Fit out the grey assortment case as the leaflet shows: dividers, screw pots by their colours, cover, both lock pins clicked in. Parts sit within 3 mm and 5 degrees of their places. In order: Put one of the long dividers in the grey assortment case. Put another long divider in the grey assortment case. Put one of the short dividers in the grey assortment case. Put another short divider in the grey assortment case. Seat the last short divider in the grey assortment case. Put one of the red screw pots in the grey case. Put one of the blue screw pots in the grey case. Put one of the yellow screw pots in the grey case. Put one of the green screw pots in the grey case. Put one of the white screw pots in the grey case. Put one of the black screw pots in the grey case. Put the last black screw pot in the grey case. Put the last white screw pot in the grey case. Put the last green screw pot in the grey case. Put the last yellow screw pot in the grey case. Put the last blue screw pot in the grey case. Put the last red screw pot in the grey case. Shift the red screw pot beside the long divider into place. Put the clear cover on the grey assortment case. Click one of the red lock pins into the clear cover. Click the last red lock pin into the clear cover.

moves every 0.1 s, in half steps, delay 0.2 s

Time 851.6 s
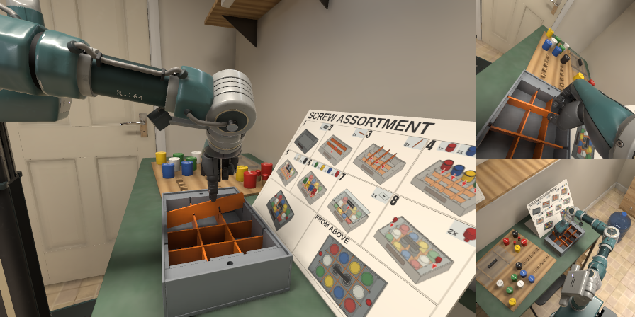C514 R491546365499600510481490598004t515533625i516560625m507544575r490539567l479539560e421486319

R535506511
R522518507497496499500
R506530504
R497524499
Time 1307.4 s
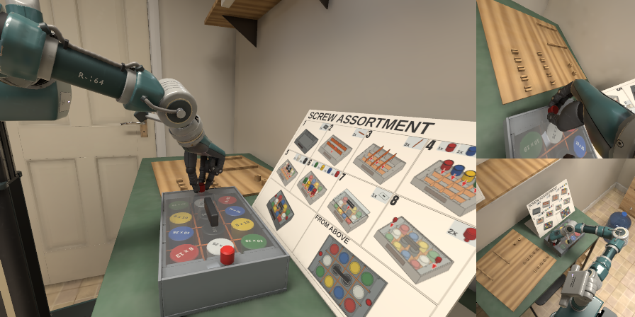C514 R479549382501600502545498589010t516532624i523557626m506558625r490543556l478542551e408477312

hold
R498512501
R498506501
R499500503
R499494503
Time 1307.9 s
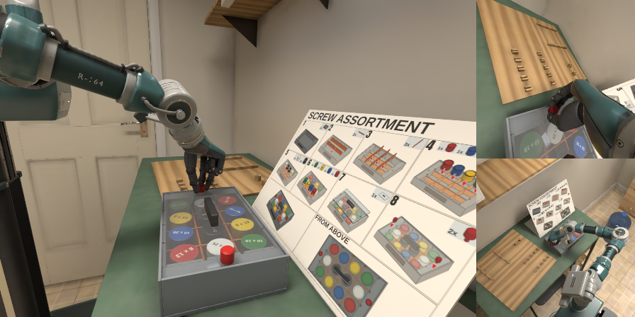C514 R479549382500600502545498589010t516532624i524557626m506558625r489543556l478542551e408477312

R497492504
hold
Rm499486492
hold
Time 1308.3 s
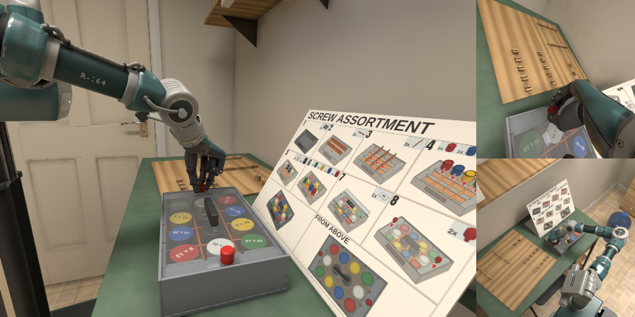C514 R479549382500600502545499589011t516532624i523558626m506558625r489543556l478542551e408476312

Rt502523491i498487495m500489494
R498494501t501508498i499496499m501497499
Rt500499500i500501500m501501500
Rt500499500i499501500m500501500
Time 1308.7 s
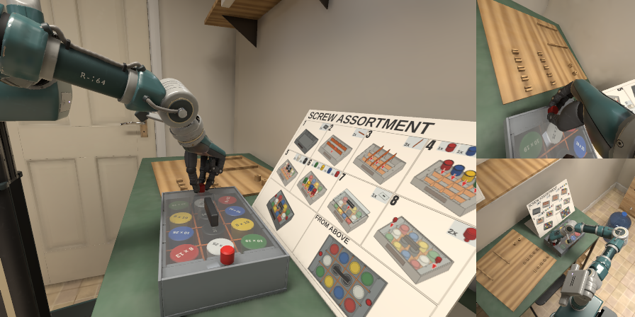C514 R479549382500600502545499589011t516532624i524558626m506558625r489543556l478542551e408476311

Rt500499500i500501500m500502500
Rt500499500i500502500m500502500
Rt500495499i500507499m500506499r500499501l500499501
Rt499489499i500512499m500511500r501497503
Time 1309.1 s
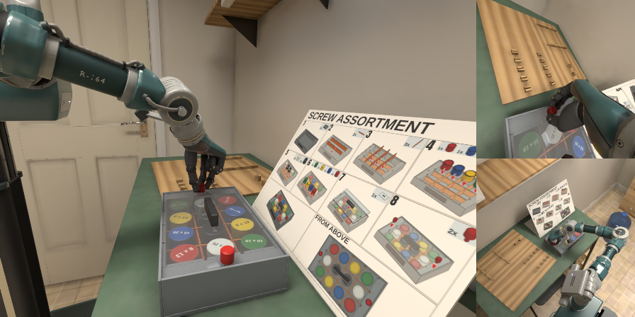C514 R480548382500600502545498589016t516529625i524560626m506561626r489543556l478542551e408476311

Rt499486500i500516500m500515500r500498506l501498505
Rt499488500i500514500m500514500r500499504l501499504
Rt500494500r500500503l501498504
Rt500498500r500500502l500499505
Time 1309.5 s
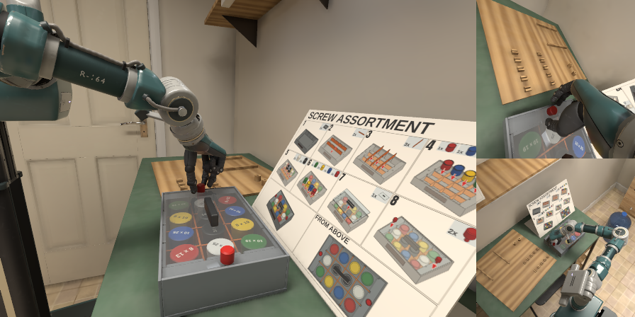C514 R480548382500600502545498589045t515516624i524576626m506576625r490540561l479540555e408476312

Rr500500502
Rr500500502
R496494502r500500502
R496474502r500500502
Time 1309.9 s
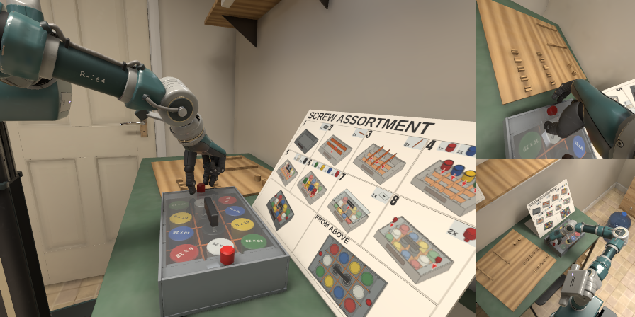C514 R480548382500600502545499589051t515514624i524580625m506580625r490540563l478539559e408476311

R496448502r500500502
R494420501
R487404497e475486490
R467404492
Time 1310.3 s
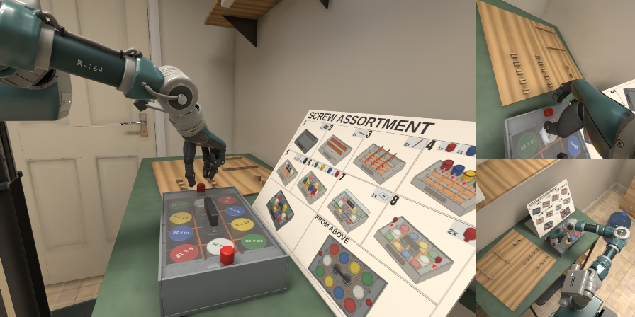C514 R479539381500600502545499589050t515514624i524580625m506580625r490540566l478539560e405474311

R443416484
R418440479
R407460476
R416478480
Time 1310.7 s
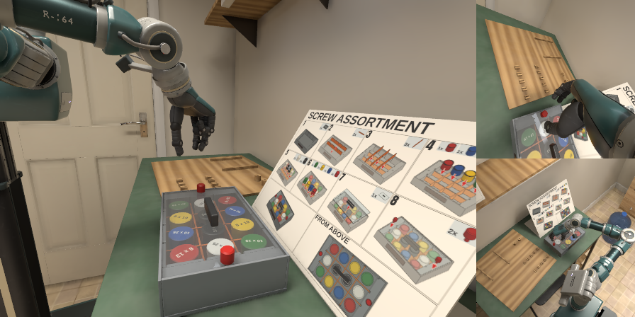C514 R469522378500600501545498589050t515514624i524580625m506580625r490540566l478539560e393467307

R436486485
R467494492501500502500
R487498497
hold
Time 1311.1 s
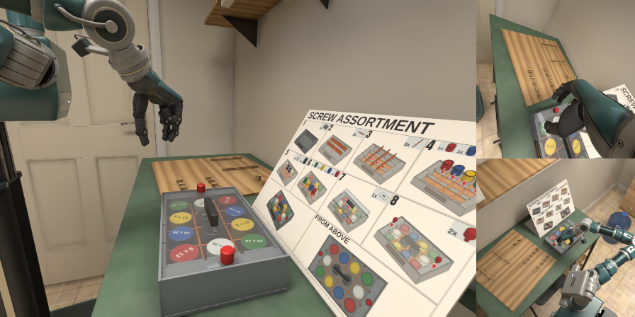C514 R455519374501600501545498589050t515514624i524580625m506580625r490540566l478539560e379460306

hold
hold
R499500503
hold
R501500502
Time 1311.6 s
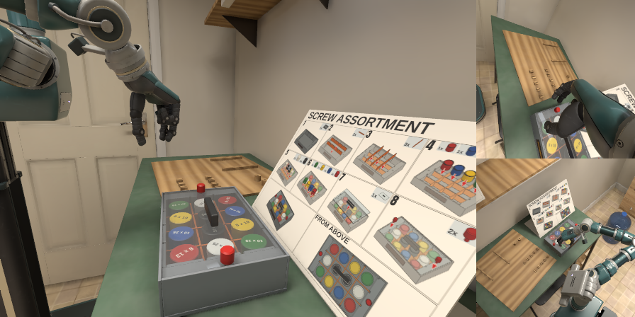C514 R455519374500600502545499589050t515514624i524580625m506580625r490540566l478539560e379460306

hold
hold
R499500503
hold
hold
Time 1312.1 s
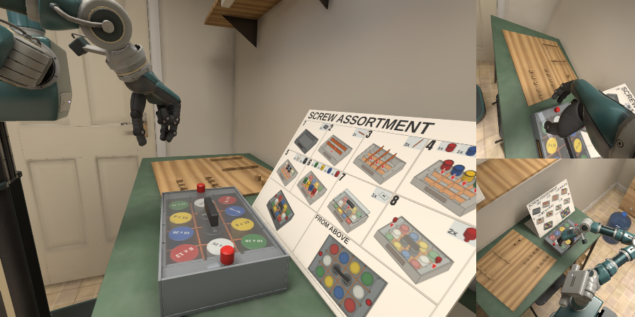C514 R456519374500600502545499589050t515514624i524580625m506580625r490540566l478539560e379460306

hold
hold
hold
hold
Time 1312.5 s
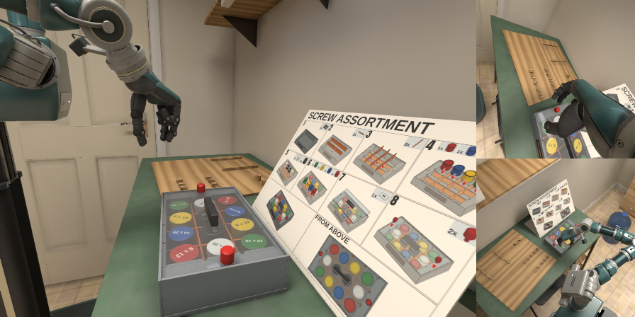C514 R456519374500600502545499589050t515514624i524580625m506580625r490540566l478539560e379460306

hold
hold
hold
hold
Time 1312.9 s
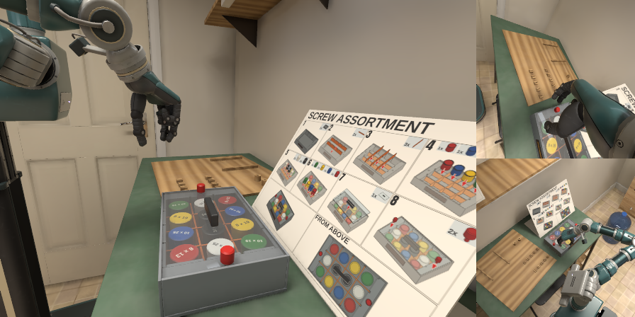C514 R456519374500600502545499589050t515514624i524580625m506580625r490540566l478539560e379460306

done
